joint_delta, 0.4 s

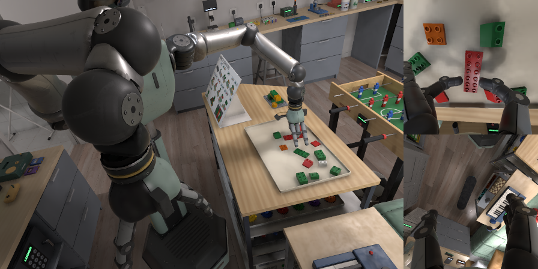R joints 136 12 -146 58 -84 59 26, 631 -263 1285, 0 0 -100, 0 100 0, 126, tips 0 -75 145, 23 74 147, 0 74 147, -23 74 147. L joints 62 83 -93 88 -57 0 53, 393 572 825, 4 -5 -100, -75 66 -6, 27, tips 0 23 129, 23 -103 129, 0 -21 130, -23 -103 129. Torso joints 802. Base. Camera 870 -324 1631, -65 47 -60, 68 71 -17

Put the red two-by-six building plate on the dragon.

R500501500501500499500500 L486488495486519501498499t500500500i500500500m500500500r500500500 B500500500
